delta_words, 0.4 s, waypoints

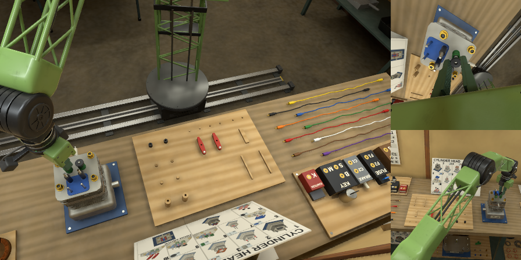R -292 635 269, 0 100 0, -88 0 47, 21. Base. Camera 864, 8 85 53, 100 -9 0

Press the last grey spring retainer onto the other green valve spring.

R down 3 close 21 B500500500
